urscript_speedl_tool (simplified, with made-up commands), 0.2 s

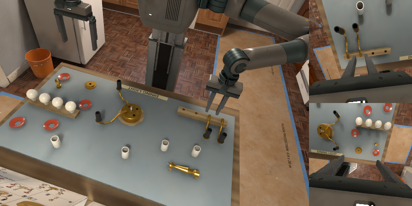R -265 504 781, 0 100 0, -95 0 30, 128. L 323 659 593, 0 100 0, -95 0 30, 34. Base. Camera 757, 8 73 68, 99 -10 0

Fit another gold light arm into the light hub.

right: speedl(in_tool([0.000, 0.000, 0.000, 0.00, 0.00, 0.00]), a=5)
right: rq_move(0)
left: speedl(in_tool([0.000, 0.001, 0.079, 0.00, 0.00, 0.00]), a=5)
left: rq_move(188)
set_base([0.000, 0.000, 0.00])
